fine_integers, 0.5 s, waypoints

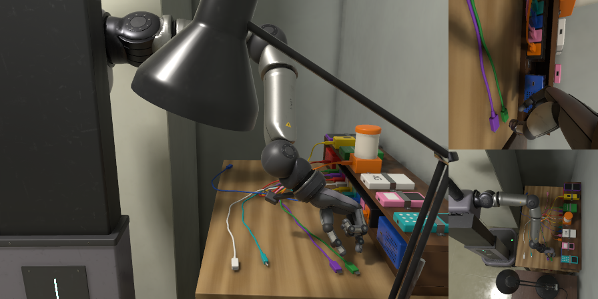R -219 -568 38, -56 -19 -81, 32 -95 0, 11, tips 13 23 104, 13 56 105, 6 37 62, -8 34 55. Base. Camera -808 -349 392, 96 1 -28, 0 -100 -1
-21898,-56787,3791,28607,4679,-9302,1056,1305,2312,10393,1258,5587,10513,551,3668,6212,-837,3363,5545,0,0,0

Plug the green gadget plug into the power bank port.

-22215,-56887,1226,28503,4749,-9272,1035,1347,2237,10396,1256,5628,10506,542,3595,6171,-839,3412,5517,1,5,0
